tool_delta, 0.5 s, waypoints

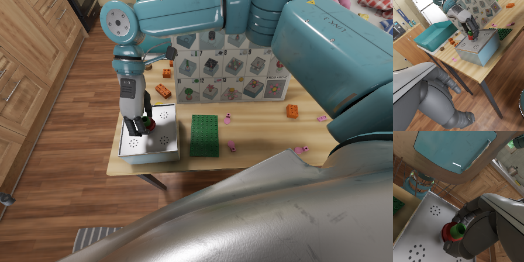R -139 370 216, 1 100 1, -16 1 -99, 35, tips 15 21 124, 24 71 126, 7 72 125. L -378 327 -13, 18 98 -7, -29 -2 -96, 28, tips 15 -17 124, 15 -77 126, 7 -43 74. Base. Camera 489, 0 89 46, 100 0 0

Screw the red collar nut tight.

R500499500499500585485t500503500i500498499m500498500 L500500500t499500500m500500500 B500500500
